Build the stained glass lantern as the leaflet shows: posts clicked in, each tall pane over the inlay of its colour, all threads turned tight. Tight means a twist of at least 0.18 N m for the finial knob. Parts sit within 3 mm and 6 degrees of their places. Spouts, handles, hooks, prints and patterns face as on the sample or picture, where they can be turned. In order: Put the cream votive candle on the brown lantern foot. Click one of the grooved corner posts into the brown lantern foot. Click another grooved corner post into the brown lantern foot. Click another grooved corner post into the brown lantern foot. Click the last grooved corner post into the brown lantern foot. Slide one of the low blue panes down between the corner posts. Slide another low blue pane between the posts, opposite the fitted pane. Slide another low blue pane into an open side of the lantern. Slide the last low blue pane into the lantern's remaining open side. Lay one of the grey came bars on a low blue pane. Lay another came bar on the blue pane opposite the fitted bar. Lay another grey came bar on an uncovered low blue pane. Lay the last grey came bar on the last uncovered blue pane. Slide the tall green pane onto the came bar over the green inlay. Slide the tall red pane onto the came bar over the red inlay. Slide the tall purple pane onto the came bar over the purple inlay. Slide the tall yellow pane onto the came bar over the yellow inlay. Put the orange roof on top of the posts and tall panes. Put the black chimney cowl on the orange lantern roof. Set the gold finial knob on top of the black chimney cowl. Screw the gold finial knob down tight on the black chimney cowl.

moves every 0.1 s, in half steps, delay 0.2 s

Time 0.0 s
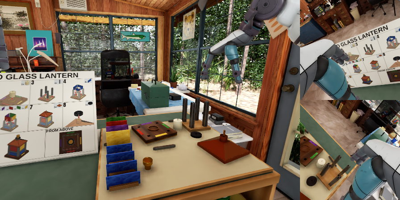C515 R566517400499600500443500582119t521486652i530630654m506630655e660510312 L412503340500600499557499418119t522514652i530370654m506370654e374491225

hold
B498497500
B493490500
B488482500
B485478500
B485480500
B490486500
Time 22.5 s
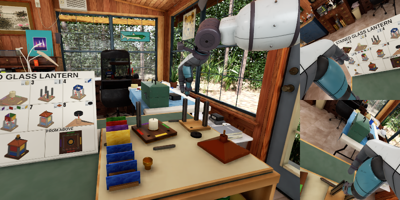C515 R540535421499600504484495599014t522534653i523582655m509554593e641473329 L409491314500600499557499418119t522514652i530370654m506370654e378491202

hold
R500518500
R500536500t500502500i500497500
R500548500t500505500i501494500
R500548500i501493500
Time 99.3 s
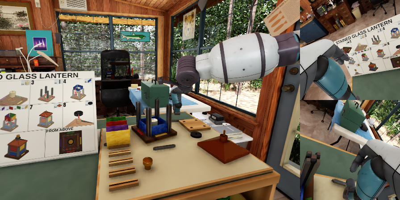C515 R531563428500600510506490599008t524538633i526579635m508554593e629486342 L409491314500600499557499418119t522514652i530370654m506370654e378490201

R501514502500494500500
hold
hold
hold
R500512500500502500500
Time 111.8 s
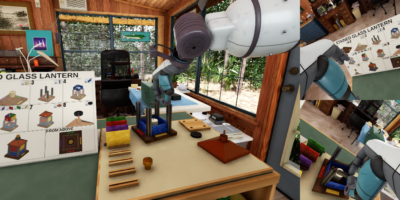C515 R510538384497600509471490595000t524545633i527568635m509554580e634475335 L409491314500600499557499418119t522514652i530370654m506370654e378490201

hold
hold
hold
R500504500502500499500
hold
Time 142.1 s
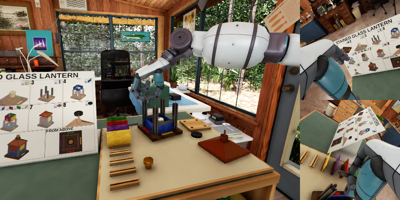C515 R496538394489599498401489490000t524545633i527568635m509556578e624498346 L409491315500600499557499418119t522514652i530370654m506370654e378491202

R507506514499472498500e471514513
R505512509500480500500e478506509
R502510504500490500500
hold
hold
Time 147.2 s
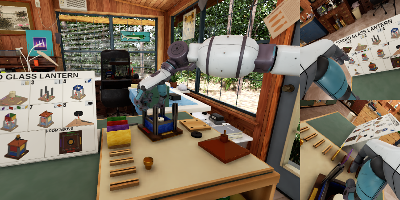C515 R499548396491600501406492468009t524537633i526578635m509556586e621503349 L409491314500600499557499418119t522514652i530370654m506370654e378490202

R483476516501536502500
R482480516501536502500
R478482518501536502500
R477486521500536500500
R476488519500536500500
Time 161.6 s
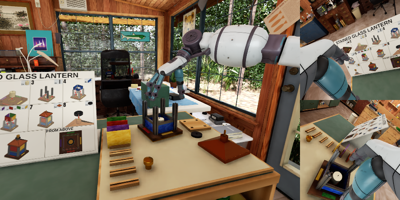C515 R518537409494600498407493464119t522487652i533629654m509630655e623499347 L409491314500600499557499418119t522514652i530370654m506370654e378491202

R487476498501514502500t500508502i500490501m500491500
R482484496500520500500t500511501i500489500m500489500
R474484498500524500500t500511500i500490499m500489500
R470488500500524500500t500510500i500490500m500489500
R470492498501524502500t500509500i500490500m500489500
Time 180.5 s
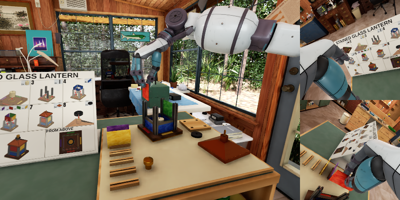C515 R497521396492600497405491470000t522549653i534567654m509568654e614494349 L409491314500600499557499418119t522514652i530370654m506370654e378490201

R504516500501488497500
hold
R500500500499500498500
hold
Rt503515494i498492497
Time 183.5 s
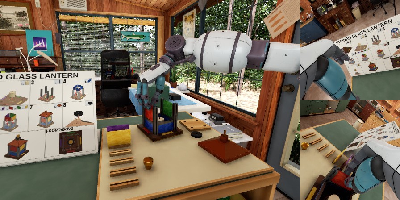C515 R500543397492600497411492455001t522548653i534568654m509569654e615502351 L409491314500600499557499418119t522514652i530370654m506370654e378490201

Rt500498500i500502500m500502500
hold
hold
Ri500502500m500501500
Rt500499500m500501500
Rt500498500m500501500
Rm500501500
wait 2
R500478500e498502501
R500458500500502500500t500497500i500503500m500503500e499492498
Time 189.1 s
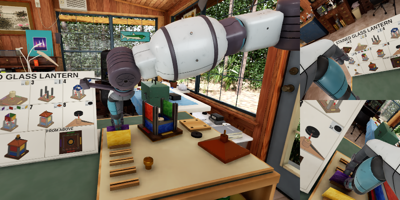C515 R470559383498600506478493597002t522546653i534568654m509568655e590478350 L409491314500600499557499418119t522514652i530370654m506370654e378490201

R500482500t501512496i499497498m499495497
R500462500t502518494i499495497m499492496
R503438501500496500500i499494498
R507420505500494500500t502514495e523476488
R514410513500492500500e532480488
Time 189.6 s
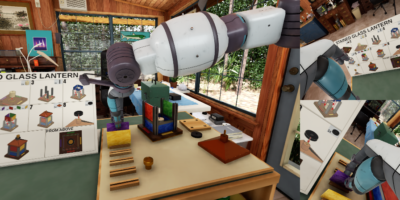C515 R470555383498600506478494597000t521548652i533567654m509566654e590476349 L409491315500600499557499418119t522514652i530370654m506370654e378490201

R524410519500490500500i498493497
R536418531500490500500
R547428543500490500500
R559446553500488500500
R569464559500488500500e566522493
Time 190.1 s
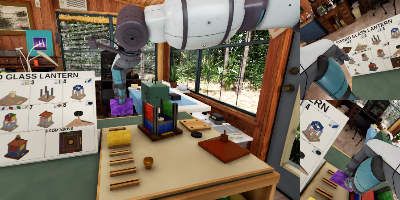C515 R476532387498600506470493595000t522548652i533567654m509566654e600470345 L409491314500600499557499418119t522514652i530370654m506370654e378490201

R574478563500490500500e567530494
R574486563500490500500e562528493
R570490560500490500500e554526492
R563496555500492500500e545524492
R545508539500496500500e529520496
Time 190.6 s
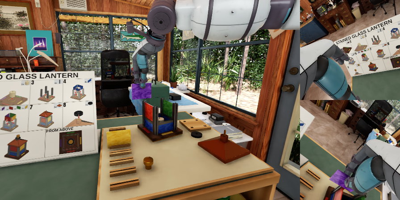C515 R494522403497600506460493591000t522548652i533567654m509566654e617475342 L409491315500600499557499418119t522514652i530370654m506370654e378490201

R525518523500498500500
R509516509
hold
hold
hold
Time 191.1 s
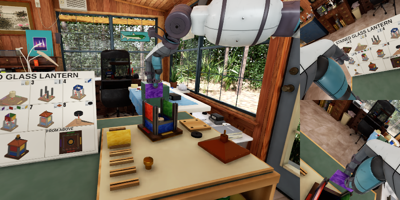C515 R505525412497600506456494590000t522548652i533567654m509566654e624480341 L409491315500600499557499418119t522514652i530370654m506370654e378490201

R502502499503494501500
R501506497503488501500
R502508499t501514496
R500506500
R498508501
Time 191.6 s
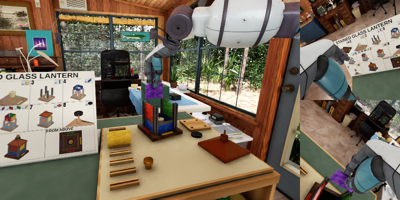C515 R505525411496600507452492588000t522548652i533567654m509566654e626481341 L409491314500600499557499418119t522514652i530370654m506370654e378490201

R497512504
R499512503
R502512499
hold
hold
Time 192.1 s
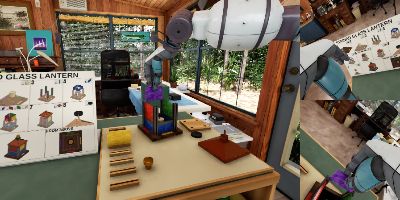C515 R504528412496600507452492587000t521548653i533567654m509567654e626482341 L409491314500600499557499418119t522514652i530370654m506370654e378490201

hold
R500516500
R500532500
R500544500
R500544500
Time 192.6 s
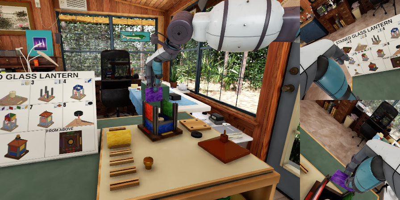C515 R505530412496600507452492587000t521548653i533567654m509567654e626482341 L409491314500600499557499418119t522514652i530370654m506370654e378490201

R500540500
R500534500e503520505
R500528500e502514504
R500520500t500510496i499495498m500494497e499508503
R500508500t500504499i500498499m500498499
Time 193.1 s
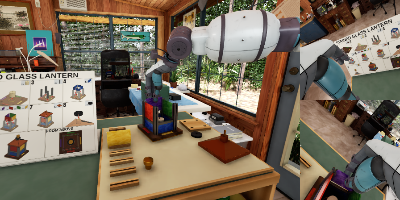C515 R504541412496600507452492587000t521548653i533567654m509567654e627486342 L409491314500600499557499418119t522514652i530370654m506370654e378490201

Rt500499500i500501500m500501500
hold
R500502500t500499500i500501500m500501500
Rt500499500i500501500m500501500
Rt500498500i500503500m500503500
Rt500498500i500502500
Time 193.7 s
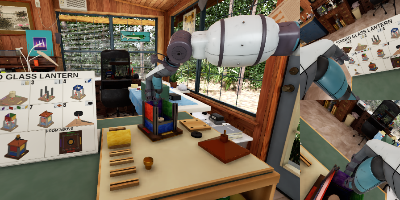C515 R505543412496600507452492587001t521547653i533569654m509568654e627487343 L409491314500600499557499418119t522514652i530370654m506370654e378490201

hold
Ri500501500m500502500
Rt500499500
Ri500501500
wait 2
R500478500t500497500i500504500m500503500
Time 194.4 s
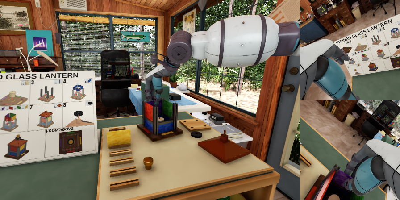C515 R505543412496600507452492587008t521544653i533572654m509572654e627487343 L409491314500600499557499418119t522514652i530370654m506370654e378490201

R497456495
R479446473500504500500
R460452449500510500500
R442472429499514498500e458468506
R436494421499514498500
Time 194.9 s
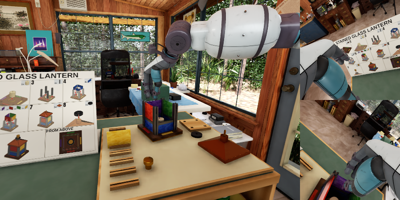C515 R503536410496600507453492588014t521541653i533575654m509575654e626484342 L409491315500600499557499418119t522514652i530370654m506370654e378490201

R432508418499514498500
R434510417500516500500
R437520418500516500500
R439532421498514501500e429482510
R447548433497514499500e430496514
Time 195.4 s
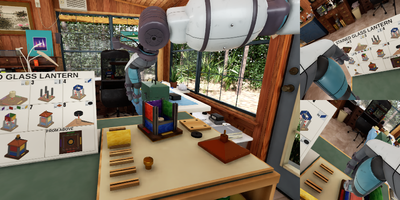C515 R486534389497600507465492593014t521541653i533576654m509575654e611474344 L409491315500600499557499418119t522514652i530370654m506370654e378490202

R460562449499512498500
R475562470500508500500
R489550488500506500500
R498526496
hold
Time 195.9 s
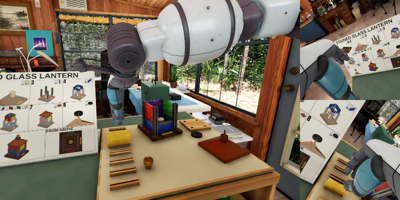C515 R473548373498600507477493597014t521541653i533576654m509575654e595472347 L409491314500600499557499418119t522514652i530370654m506370654e378490202

hold
R500500500
R500502500
R500512500
R499522503
R499530503
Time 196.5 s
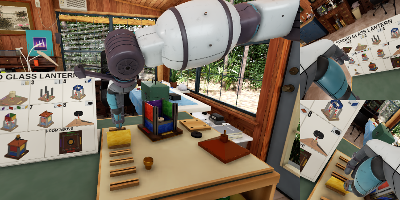C515 R473550372499600507478493597014t521541653i533576654m509575654e593473347 L409491314500600499557499418119t522514652i530370654m506370654e378490201

R500532500t501502500m500499500
R500528500t501505500i500497500m500495500
R500520500
R500510500t500504500m500495500
Rt500504500i500497500m500495500
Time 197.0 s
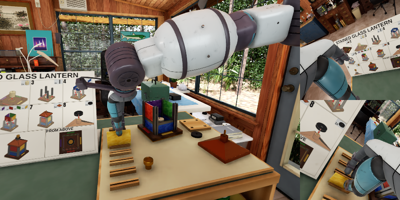C515 R473557373499600507478493597012t521542653i533575654m509574654e592476349 L409491314500600499557499418119t522514652i530370654m506370654e378490201

Ri500497500m500495500
Rt500504500i500497500m500495500
Rt500499500i500496501m500501500
hold
R500498500i500495500m500501499
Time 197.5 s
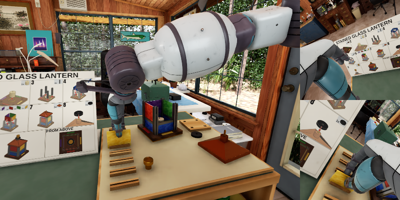C515 R473559373499600507478493597002t522547653i533570654m509567655e591476349 L409491314500600499557499418119t522514652i530370654m506370654e378490201

R500480500t500505499i500498499m500496499e506498499
R500458500t501512497i499496498m499493498e509490495
R504434503498496501500t502518494i499494497m499491496e521478489
R509416504498492501500t502518494i498492497m499491496e530472484
R520406508500492500500e541474483
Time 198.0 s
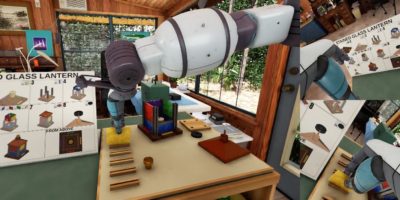C515 R473554373499600507478493597000t522547653i533567655m509567655e593475348 L409491315500600499557499418119t522514652i530370654m506370654e378490201

R532406515500490500500t501517494
R548414522500490500500
R561426531500490500500
R575444535500490500500e584518483
R584460540500490500500
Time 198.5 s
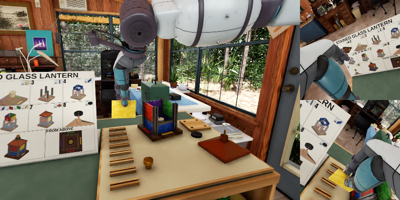C515 R480531376498600506470493595000t522548653i533567655m509566654e605469343 L409491314500600499557499418119t522514652i530370654m506370654e378490201

R590472543500490500500
R590480543500490500500
R587492541500490500500
R578504536499490498500e568546483
R553520524
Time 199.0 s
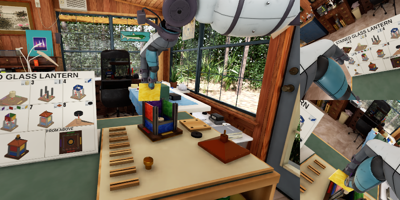C515 R503520386497600506461493592000t522548653i533567655m509566654e629476338 L409491315500600499557499418119t522514652i530370654m506370654e378490201

R527532513500498500500
R507524505500498500500
hold
hold
hold
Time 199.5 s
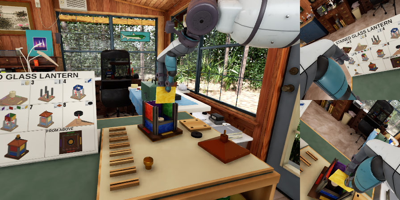C515 R515525392496600506456493589000t522548653i533567655m509566654e640485335 L409491315500600499557499418119t522514652i530370654m506370654e378490201

R499500498504496495500
R498502496507492492500
R498504496507492492500
R498504496505492493500
R499504498
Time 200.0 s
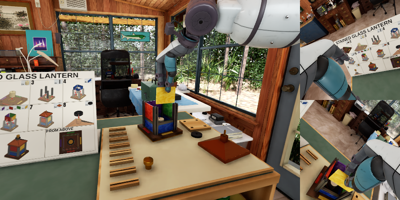C515 R515525392499600509453492588000t522548653i533567655m509566654e639484335 L409491315500600499557499418119t522514652i530370654m506370654e378490201

R500504500
R502508504
R500510504
R499512503
R500512500502500499500
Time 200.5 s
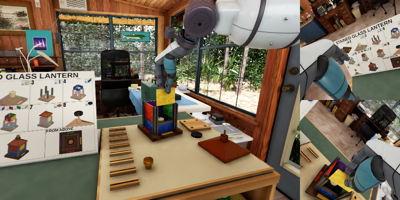C515 R515526392502599511449492586000t522548653i533567655m509566654e639484335 L409491314500600499557499418119t522514652i530370654m506370654e378490201

hold
hold
hold
R499516498
R499532498
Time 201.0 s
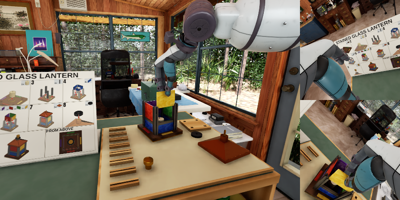C515 R515528392503599512449491586000t522548653i533567655m509566655e639484335 L409491314500600499557499418119t522514652i530370654m506370654e378490201

R500542500
R501544502
R500542500t500517494m499491495e503520505
R500534500
R500526500
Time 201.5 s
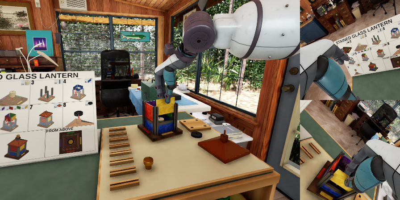C515 R515535392503599512449491586000t522548653i533567655m509566654e639487336 L409491314500600499557499418119t522514652i530370654m506370654e378490201

R500520500t500513496i499495498m499493497
R500512500t500504499i500498499m499498499
Rt500499500i500501500m500501500
hold
Rt500499500i500501500m500501500
